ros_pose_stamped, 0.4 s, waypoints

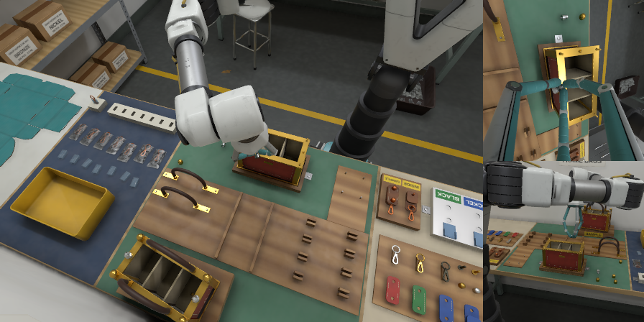R 422 -258 147, -38 -7 -92, -84 45 31, 5, tips 0 -11 200, 4 2 199, -10 6 199. Base. Camera 773 -84 740, -44 -28 -86, -49 87 -4
pose: {position: {x: 0.4219, y: -0.2579, z: 0.1469}, orientation: {x: 0.519, y: -0.832, z: -0.070, w: 0.183}}
gripper: {position: 0.0052}
thumb: {thumb_x: 0.0000, thumb_y: -0.0111, thumb_z: 0.1995}
index: {index_x: 0.0037, index_y: 0.0021, index_z: 0.1989}
middle: {middle_x: -0.0100, middle_y: 0.0061, middle_z: 0.1994}
base: {forward: 0.0000, left: 0.0000, turn_left: 0.000}

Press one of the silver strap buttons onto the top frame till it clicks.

pose: {position: {x: 0.3650, y: -0.1552, z: 0.1521}, orientation: {x: 0.447, y: -0.841, z: -0.089, w: 0.293}}
gripper: {position: 0.0000}
thumb: {thumb_x: 0.0000, thumb_y: -0.0071, thumb_z: 0.1975}
index: {index_x: 0.0007, index_y: 0.0011, index_z: 0.1979}
middle: {middle_x: -0.0050, middle_y: 0.0011, middle_z: 0.1974}
